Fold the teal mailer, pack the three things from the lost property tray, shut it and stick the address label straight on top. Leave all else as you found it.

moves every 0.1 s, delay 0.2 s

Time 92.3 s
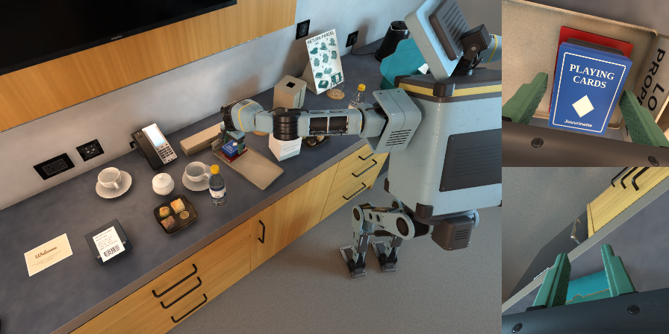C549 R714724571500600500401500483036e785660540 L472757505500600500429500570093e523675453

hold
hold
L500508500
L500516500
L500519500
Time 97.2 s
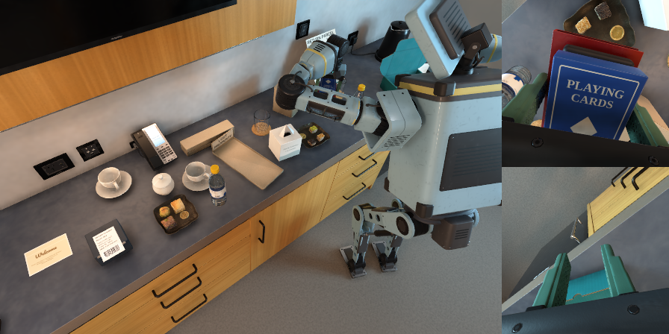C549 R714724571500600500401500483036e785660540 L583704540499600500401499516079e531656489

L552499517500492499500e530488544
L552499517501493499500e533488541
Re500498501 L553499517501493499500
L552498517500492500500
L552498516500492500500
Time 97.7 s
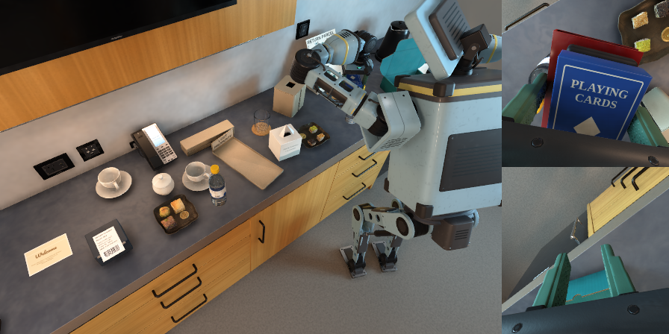C549 R715724571500600500401500483036e785660540 L612704549500600500400500502079e548649512

L552498516500493499500
L552496517500493499500
L552496517500492500500e549494525
L541497513501494500500e537494516
L520498506e516497506
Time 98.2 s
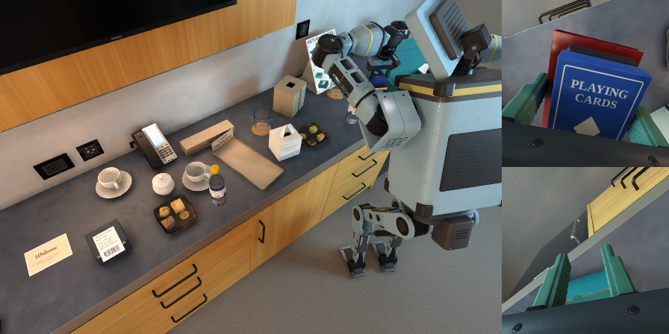C549 R715724571500600500401500483036e785660540 L640703558500600499401500488079e573646529

Le501499500
L498499500500500499500
hold
L500498501 B500499500
B501497501
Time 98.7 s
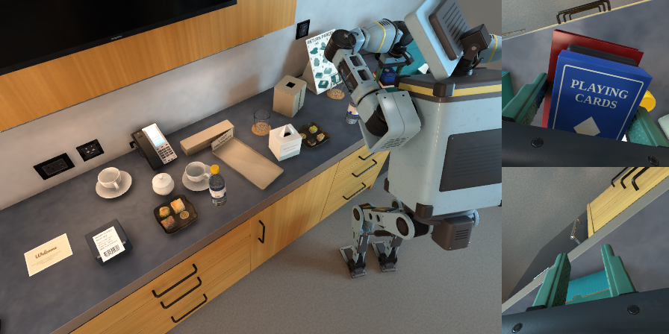C549 R714724571500600500401500483036e785660540 L648703561500600500401500484079e577646531

B501494501
B502491502
B503488503
B503484504
B504481504
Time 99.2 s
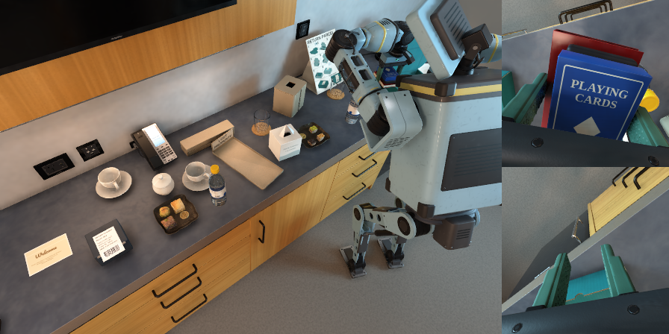C549 R717723572500600500401500483036e788660542 L650703562500600500401500483079e580646531

B504479504
B505477505
B506474506
B506471507
B506469507
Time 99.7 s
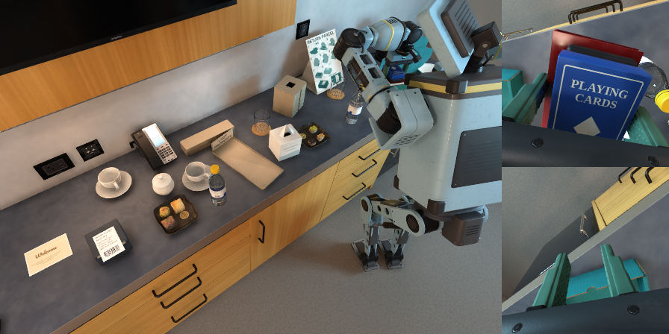C549 R725723577500600500402500481036e798660549 L659703566500600500402500482079e590646534

B507468507
B507466507
B507464508
B508463509
B508462509
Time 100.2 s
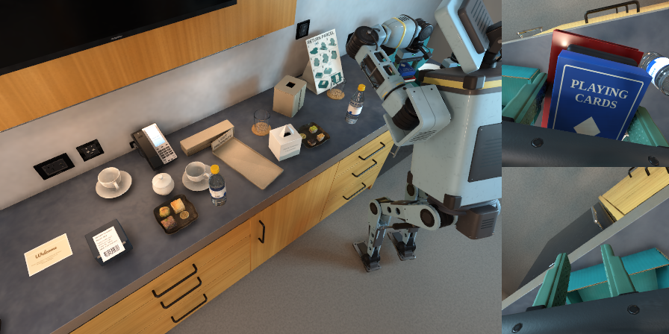C549 R738724585500600500402500478036e812660559 L672703572500600500402500479079e605646539

B508462508
B509461508
B509461509
B508460509
B508461509
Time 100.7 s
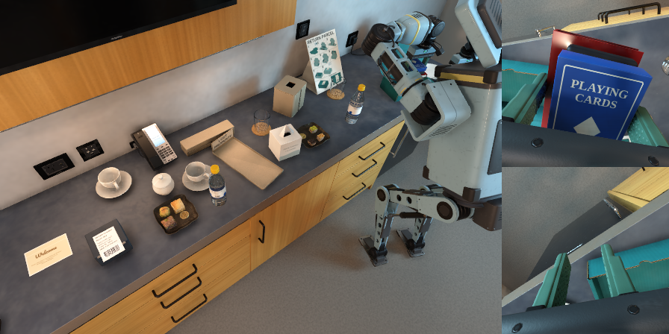C549 R754723595500600500403500475036e828660572 L688703580500600500403500476079e622646545

L500499499 B508461509
B508462509
B508463508
B508465508
B507466507
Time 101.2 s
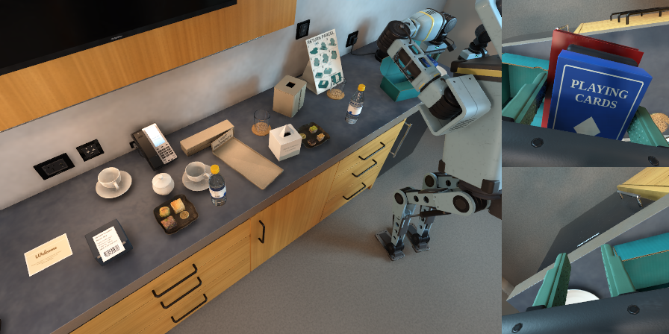C549 R769724606500600500404500472036e844660585 L704703588500600500404500473079e639646551

B507468507
B506470507
B506472507
B506474506
B505477505
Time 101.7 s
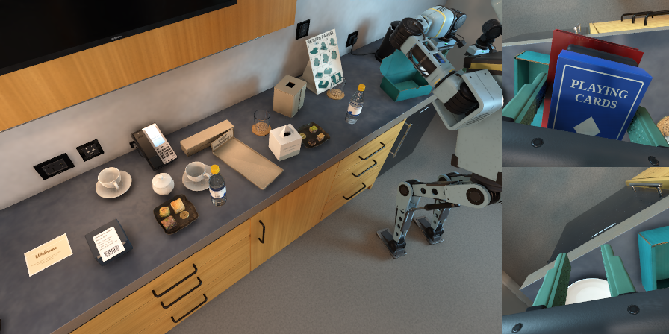C549 R781724616500600500405500469036e856660596 L717703596500600500405500470079e652646556

B504479504
B503482504
B503485503
B503488503
B502491502
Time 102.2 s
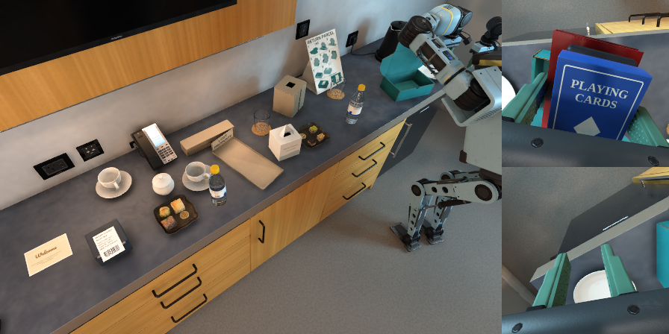C549 R790724622500600500405500468036e864660603 L725703601500600500405500468079e661646560

B501494501
hold
hold
hold
hold
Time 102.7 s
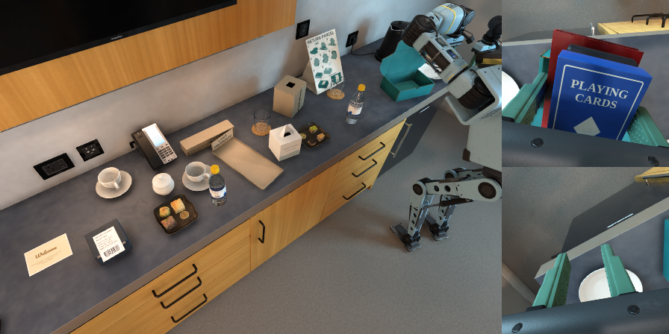C549 R792724624500600500405500467036e866660605 L728703603500600500405500468079e663646561

hold
L495514510
L490529521
L488536525
L488535525
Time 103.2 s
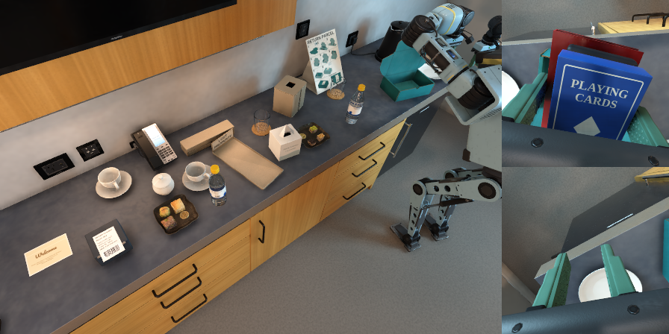C549 R792723623500600500405500467036e866660605 L726707605500600500405500468079e663650563

L488534524e504520507
L488534524e506518507
L488534525e507521507
L488534525e509520507
L489537521
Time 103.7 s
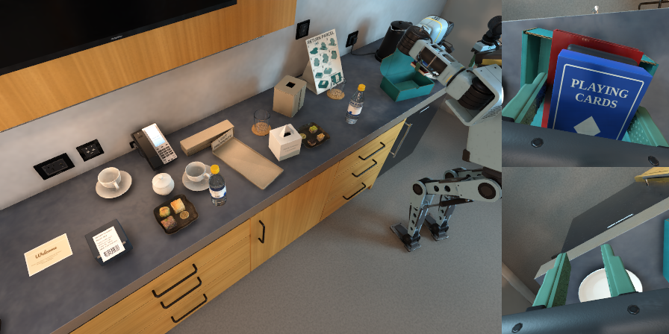C549 R792723624500600500406500467036e866660605 L720726619500600499405500468079e666662567

L492539517
L495542510
L498542505
L500543501e508523503
L500541499e508521503
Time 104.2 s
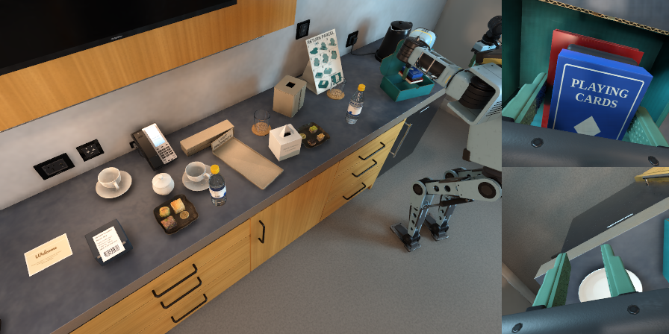C549 R792724624500600500405500467036e866660605 L715748628500600499405500468079e670676569

L500529499
L500515500
L500504500
L501501500500500500515
hold
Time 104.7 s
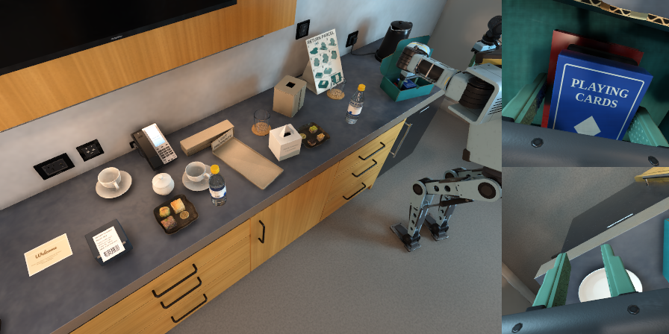C549 R792724624500600500406500467036e866660605 L715764628500600500405500468079e673683570

hold
hold
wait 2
R490495507501489502500 L499480498
R481490515501479503500 L497459495
R477488517502475503500 L495450493e484468495
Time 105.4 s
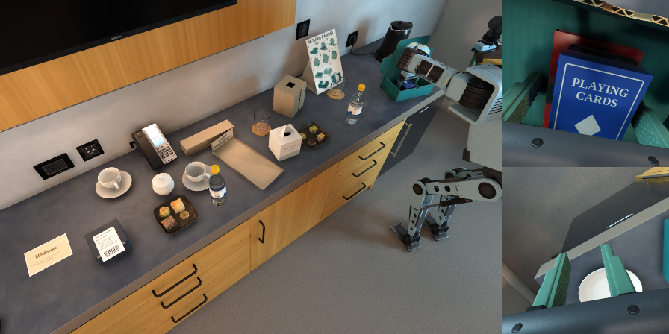C549 R792723624499600500406499466036e865660605 L715763628500600500405500468094e672681569

R477490517502474503500 L494454491500501500500
R477489517502474504500 L491455487501510500500
R478489517501475504500 L486459483502520499460
R477488517502475504500 L478461482504527498460
R477489517502474503500e481497506 L472465483504531498460e466482474
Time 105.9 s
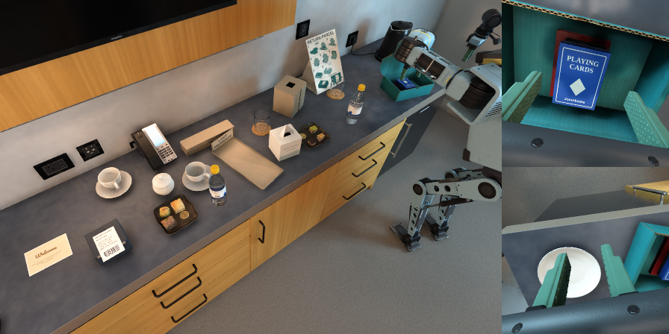C549 R779717633493600501432496426036e856659610 L712738623501600502403501478094e660666564

R477490517502474503500e479496507 L467470485504533498463e467484471
R477491517502475504500e478499507 L463474488504534498500
R476493517502475504500e477502507 L460476490504533498500
R476495518502474504500e478504506 L459477491504533499500
R477496518502474504500e475502506 L458478494505533499500
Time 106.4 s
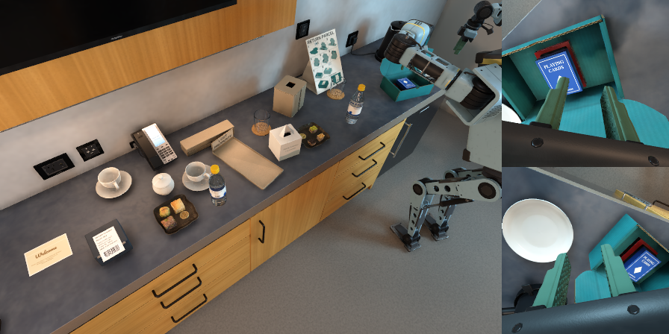C549 R767712642486599499474495403036e844658614 L695721615508599507407505536036e643660548

R477497518502475504500 L460479499505533498500
R477499518502475504500 L467485516504533498500
R477502518502476503500 L476492532504532499500
R477503520502484502500 L488499543503527499500
R479502518501493501500 L496503545503520500500
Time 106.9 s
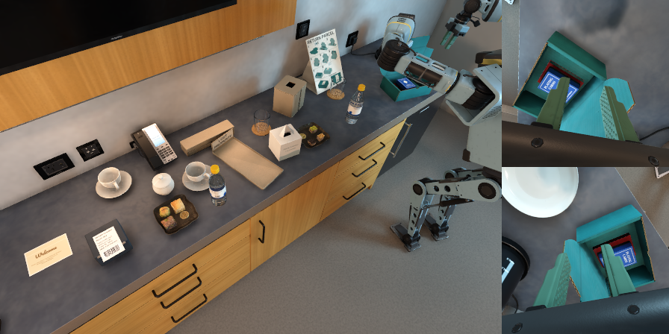C549 R754710652481598494522499402036e829661617 L675710617517598508445503584036e638661543

R487501511 L500503529502511500500
hold
hold
R500499499 L501500500
R499501500500500500500 L501502501
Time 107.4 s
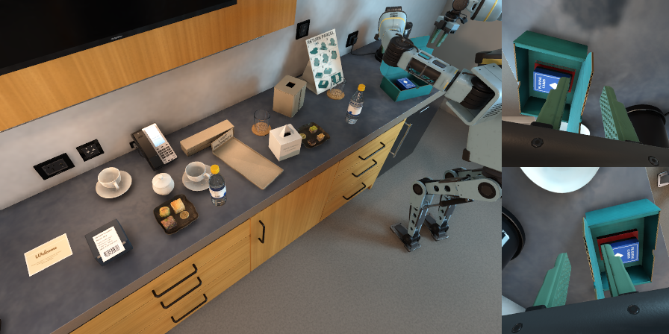C549 R747711658480598493532500405036e820662617 L673711631520598506468501595036e646663552

R496511500499500500500 L504512503499500500500e503502502
R493521498498500500500 L507521504498501500500e507506507
R491526498498500499500 L508526505498501499500e508510509
R491524498498501499500 L507525505498500499500e508512509
R495516498 L504516503
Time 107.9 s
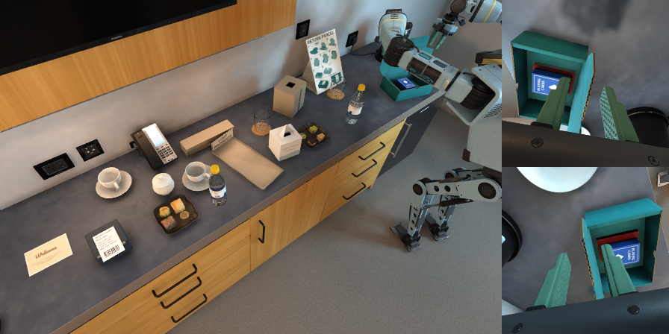C549 R745717658481598491532498405036e817666617 L675716632520598505468502595036e648665555

R499505499500500500464 L502504501500500500464
L501499500
hold
hold
hold
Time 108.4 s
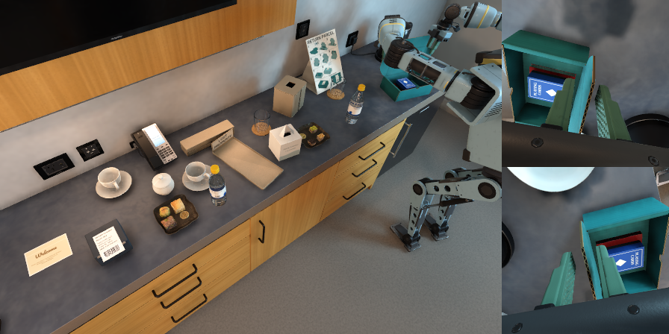C549 R743722657481598490532497405011e816668617 L676722633521598503468504595010e650668556

hold
R500500500500502500500 L500500499500498500500
R501500496500514500500 L502500496500487500500
R501500492501527499500e518493500 L504499492500474501500
R501500488501536499500e519489500 L507499490500464501500
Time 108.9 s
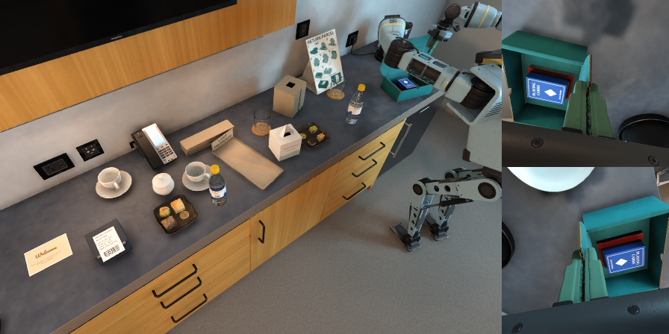C549 R743722657481598491528497404002e818668617 L676722633521598504465503594002e648667555

R499500486501542499500 L510499489500458501500
R497500486501544499500 L512499491500456500500e492489490
R495500486501544499500 L513499492500456500500e497488495
R493500488501545499500 L514499495500456500500e504489503
R491500489501545499500 L514499497500455500500e508491507
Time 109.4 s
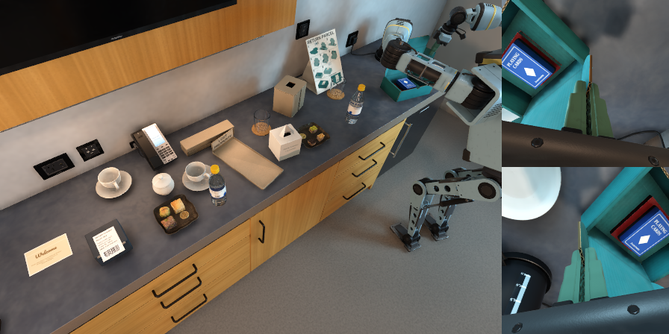C549 R743722651481598506465499406002e824663617 L680722628511598516416501554002e643664549

R489500491500544499500 L514499499500456499500e511492510
R489501493501543500500 L514500501500457499500e514491512
R492502492505533502500 L512501498504467500500
R499504489512517504500 L508504492511483502500
R504508485518506506500 L506507485517494504500
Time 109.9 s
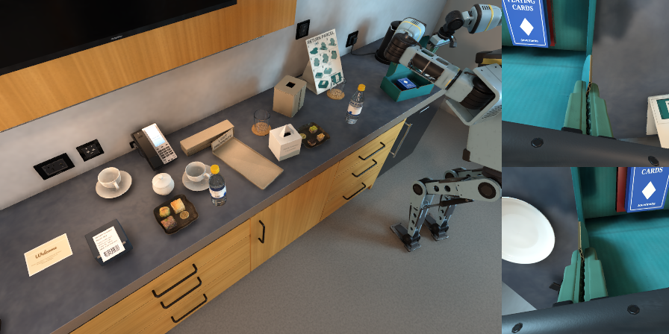C549 R737722645493598520405500468002e816658616 L688722627492598520405499469002e648658554

R506511483522502507500 L506510481521498506500
R507514483524501507500 L506513481523500507500
R507516484524500507500e499503500 L506515482523500506500e494507494
R506518485524500507500e491510501 L506517483523500506500e494520497
R506519487524501507500e484520502 L505518485523500507500e497532501
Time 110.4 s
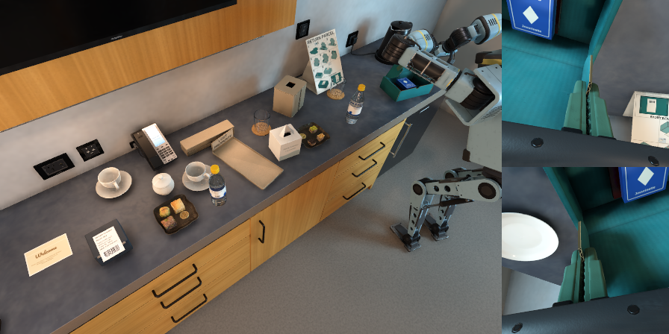C549 R739727636483582554403496476002e821657616 L691727619479582554408502461002e642660548

R505521489524501507500e480528502 L505520487522500506500e501536504
R504520492523501507500e476532500 L504520489522500506500e505535506
R503519494521502507500e475533498 L504519491520500505500e508534506
R502518496519502505500e480534497 L503517494518501504500e507534503
R501513498513501503500e488529497 L502512496512501503500e503527499
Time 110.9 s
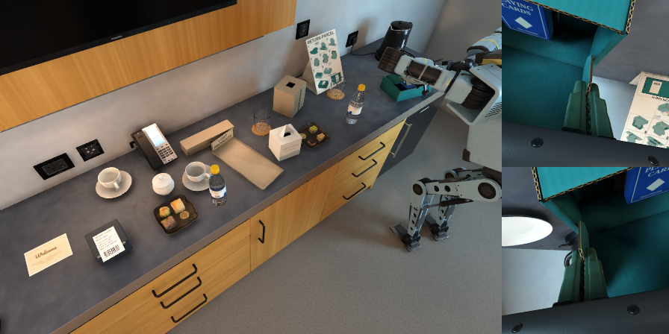C549 R742737629473549583404493473002e811670617 L693737613469548582408505462002e645678551

R501507500506501501500 L502506497505501501500
hold
R500501502501502499500
R500497503497502498500 L500496501496502498500
R499491505490502495500e514490503 L499490503489502496500e488486490
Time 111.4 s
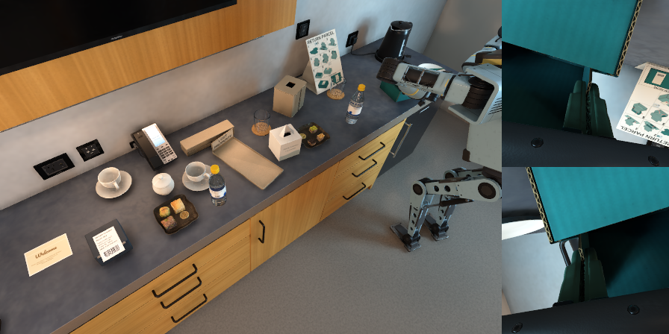C549 R742741628470535589405492471002e809677616 L694741611467534588407507463002e646685551

R499487507485501494500e519483503 L499486504485501494500
R499487508485501494500e516479502 L499485505485501494500
R499489508487501494500 L499487505487501495500
R499491508489502495500 L499490505489501495500
R499494506493502497500 L500493503494501496500
